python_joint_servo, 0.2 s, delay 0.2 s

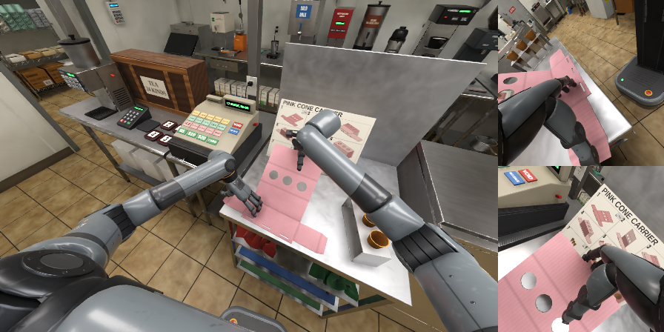R joints 53 23 -45 83 34 -81 47, 669 -26 1053, -14 3 -99, 99 11 -13, 68, tips 17 -10 123, 29 105 123, 6 44 75, -13 40 66. L joints 25 43 -35 97 77 -80 -68, 498 176 891, 3 12 -99, 23 97 12, 96, tips 17 37 106, 32 -130 107, 6 -131 107, -20 -131 104. Torso joints 774. Base. Camera 127 23 1530, 67 20 -72, 28 -96 0
right.servo_j([0.928, 0.407, -0.780, 1.447, 0.598, -1.418, 0.829])
right.gripper.move(0.068)
right.move_thumb(0.017, -0.010, 0.123)
right.move_index(0.029, 0.105, 0.123)
right.move_middle(0.006, 0.044, 0.075)
right.move_ring(-0.013, 0.040, 0.066)
left.servo_j([0.435, 0.756, -0.613, 1.700, 1.346, -1.396, -1.184])
left.gripper.move(0.096)
left.move_thumb(0.017, 0.037, 0.106)
left.move_index(0.032, -0.130, 0.107)
left.move_middle(0.006, -0.131, 0.107)
left.move_ring(-0.020, -0.131, 0.104)
torso.move(0.774)
base.move(0.000, 0.000, 0.000)

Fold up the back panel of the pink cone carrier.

right.servo_j([0.889, 0.441, -0.723, 1.771, 0.631, -1.689, 0.944])
right.gripper.move(0.071)
right.move_thumb(0.017, -0.012, 0.122)
right.move_index(0.029, 0.106, 0.123)
left.servo_j([0.439, 0.756, -0.625, 1.701, 1.329, -1.399, -1.173])
left.move_index(0.031, -0.129, 0.107)
left.move_middle(0.006, -0.127, 0.110)
left.move_ring(-0.021, -0.131, 0.104)
torso.move(0.773)
